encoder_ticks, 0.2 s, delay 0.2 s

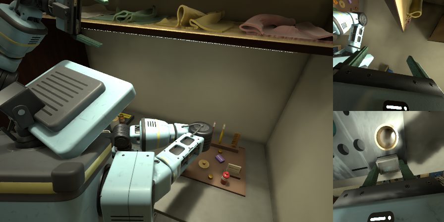R joints 107 45 -88 144 80 -92 120, 307 -155 59, 4 2 -100, -37 -93 -3, 56. L joints 143 2 -44 66 -55 72 -102, 355 -129 647, -22 -92 -32, -4 -31 95, 110. Torso joints 415. Base. Camera -203 -317 734, 82 -2 -57, 0 -100 3
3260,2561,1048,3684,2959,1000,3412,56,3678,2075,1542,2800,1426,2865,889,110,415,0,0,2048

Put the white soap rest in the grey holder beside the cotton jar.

3251,2553,1041,3661,2968,1000,3396,48,3678,2075,1542,2801,1426,2865,889,110,415,0,0,2048
